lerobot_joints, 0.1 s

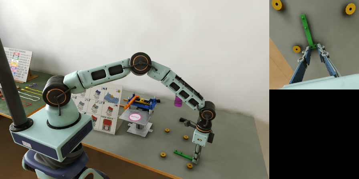R joints 53 70 -30 63 35 55 11, 262 -589 25, 0 0 -100, 99 -12 0, 25. Torso joints 372. Base. Camera -457 -562 743, 81 35 -46, 40 -92 0
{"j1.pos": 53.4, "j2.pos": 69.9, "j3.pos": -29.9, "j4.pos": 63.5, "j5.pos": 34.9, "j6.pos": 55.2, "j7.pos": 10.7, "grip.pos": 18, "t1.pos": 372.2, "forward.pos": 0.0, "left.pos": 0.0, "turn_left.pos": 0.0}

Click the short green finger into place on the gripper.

{"j1.pos": 53.2, "j2.pos": 69.4, "j3.pos": -30.0, "j4.pos": 63.8, "j5.pos": 34.8, "j6.pos": 55.4, "j7.pos": 10.8, "grip.pos": 10, "t1.pos": 372.3, "forward.pos": 0.0, "left.pos": -0.1, "turn_left.pos": 0.0}
